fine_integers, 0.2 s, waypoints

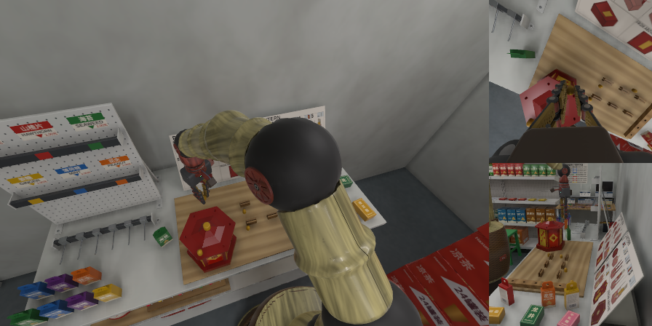R 515 294 252, 1 0 -100, 66 -75 1, 16. Camera 55 187 945, 66 -7 -75, -11 -99 0
51463,29352,25238,29325,11095,178,1572

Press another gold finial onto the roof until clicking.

45956,32606,24967,29401,11133,61,864
